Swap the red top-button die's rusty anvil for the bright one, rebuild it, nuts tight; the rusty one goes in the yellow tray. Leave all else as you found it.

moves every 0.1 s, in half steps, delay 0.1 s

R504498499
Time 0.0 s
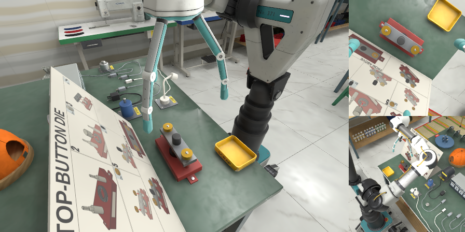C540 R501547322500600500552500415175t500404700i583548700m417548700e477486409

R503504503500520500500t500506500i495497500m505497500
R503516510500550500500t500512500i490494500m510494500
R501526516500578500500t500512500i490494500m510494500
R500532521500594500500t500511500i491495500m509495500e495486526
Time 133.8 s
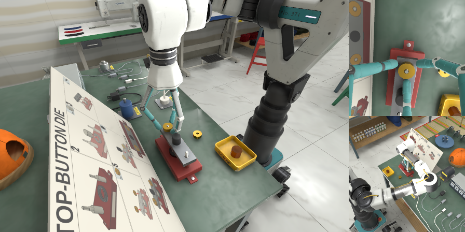C540 R494587343500600500598500520037t500475700i522512699m479512699e480509434

R502500499500352500500
R502500499500352500500e498512501
R504500499500350500500t500506500i497498501m503498501
R504500499501350502500
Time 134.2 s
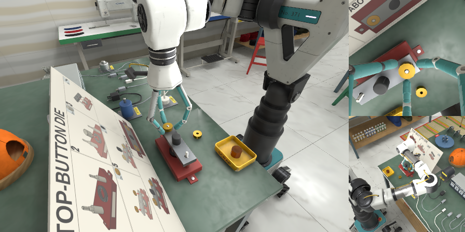C540 R494588343500600500550500587037t500475700i522512699m479512699e479511434

R504500499498378501500t500506500i496498500m504498500e499512502
R504500501498426501500t500502499i498499499m502499499
R502498501500468500500t500507498i492496497m508496497
R502498501500488500500t500514495i484490494m517491494
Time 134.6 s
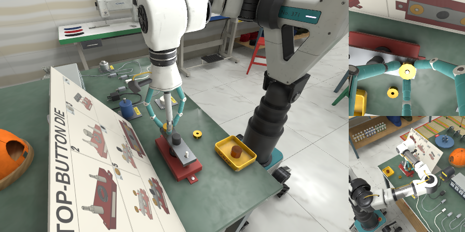C540 R494588343500600500478500598028t500480700i518511699m482510699e479513434

R502498499500520500500t500520493i476485491m524487491
R502498499500570500500m523488491
R502498499500616500500t500513496i485490494m515493495e501492502
R502498499500642500500
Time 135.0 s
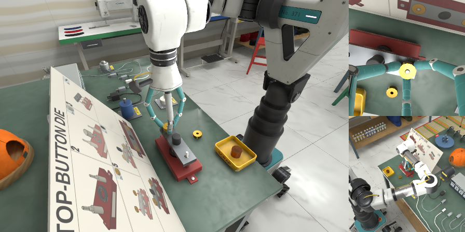C540 R494588343500600500496500600024t500482699i517509699m485509699e479513434

R502498499500652500500i483492494m514490495
R502498501500654500500t500514495i481491493m515488493e502488499
R502498501500654500500t500516494i479490492m517487492
R502498501502654499500t500518494i477488491m520486491
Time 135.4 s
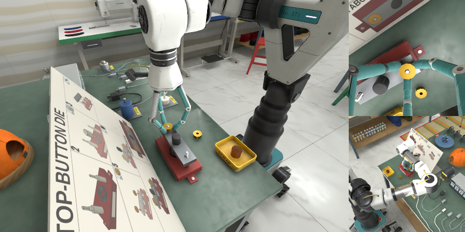C540 R494588343500600499565500576024t500482699i517509699m485510699e479511434

R502498501502654499500t500519494i477488491e502488499
R502498501502654499500
R504496501500654500500e503480503
R504496501500654500500
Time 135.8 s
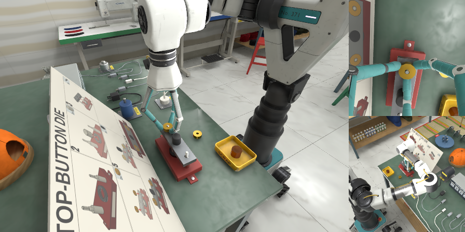C540 R494588343500600500600500498024t500482699i517509699m485509699e480509434

R504498501500654500500
R504498501500654500500e502486501
R504498499500654500500
R504496499500654500500e504482499
